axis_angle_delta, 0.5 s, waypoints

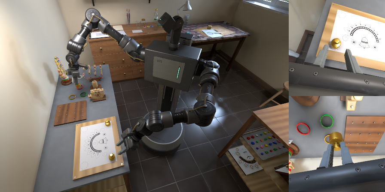R 392 -636 168, 17 -10 -98, 59 81 2, 19. L 689 -80 101, 47 -53 -71, -75 -66 0, 42. Base. Camera 977 189 883, -66 -28 -70, -41 91 1

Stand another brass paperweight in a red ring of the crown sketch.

right position: 14.2 13.8 -0.2; rotation: 0.02 -0.23 0.97 34.9; gripper: 0.0
left position: 0.0 0.0 0.1
base: 0.0 0.0 0.0
